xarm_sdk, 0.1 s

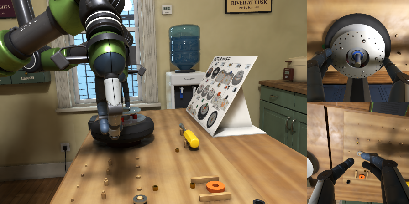R 447 -381 168, 0 0 -100, -20 98 0, 16, tips 0 -17 146, 12 16 147, -12 16 146. L 444 -11 122, 1 0 -100, -10 -99 -1, 114, tips 0 65 145, 12 -65 147, -12 -65 147. Base. Camera 486 -800 284, 7 98 -18, 100 -8 -4
right.set_servo_cartesian([447.4, -381.3, 168.1, 179.8, 0.0, -168.4])
right.set_gripper_position(106)
right.move_thumb(0.0, -16.9, 145.5)
right.move_index(11.5, 15.8, 146.8)
right.move_middle(-11.5, 16.0, 146.4)
left.set_servo_cartesian([444.2, -11.2, 121.8, -179.7, -0.8, -5.8])
left.set_gripper_position(765)
left.move_thumb(0.0, 65.4, 145.3)
left.move_index(11.5, -65.4, 146.9)
left.move_middle(-11.5, -65.0, 146.5)
base.move(0.0, 0.0, 0.0)

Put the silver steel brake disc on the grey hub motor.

right.move_thumb(0.0, -16.9, 145.0)
right.move_index(11.5, 16.5, 146.9)
right.move_middle(-11.5, 16.1, 146.4)
left.set_servo_cartesian([444.2, -11.2, 120.5, -179.6, -0.8, -5.8])
left.set_gripper_position(668)
left.move_thumb(0.0, 53.4, 147.5)
left.move_index(11.5, -56.0, 148.7)
left.move_middle(-11.5, -54.7, 148.2)
base.move(-0.1, 0.1, 0.0)
